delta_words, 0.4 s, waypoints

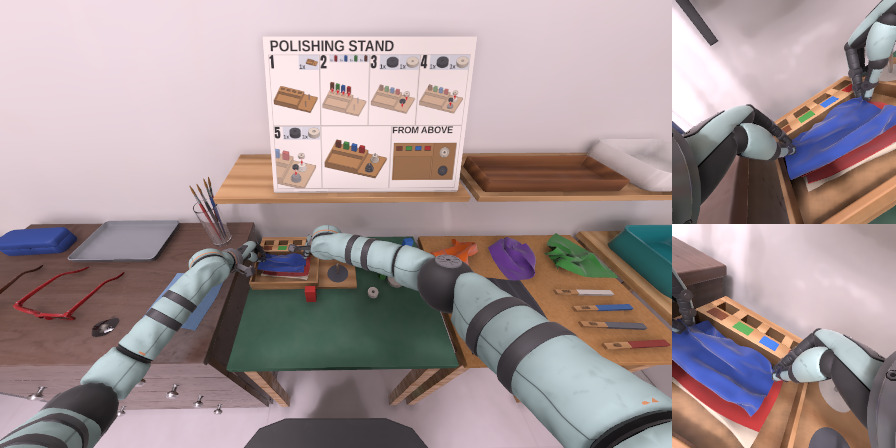R -100 591 461, -37 93 -5, -1 6 100, 0, tips 11 36 105, 15 44 106, 5 38 53. L -235 584 441, 31 93 21, 1 22 -98, 0, tips 13 -39 104, 14 -50 105, 6 -37 54. Base. Head 0 37. Camera 641, 0 70 72, 100 0 0

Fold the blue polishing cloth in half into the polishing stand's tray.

R down 3 away 3t503517494i502483493m500500500 L down 13 near 4 tipnear 7t500494498i501505498m500500500 B500500500
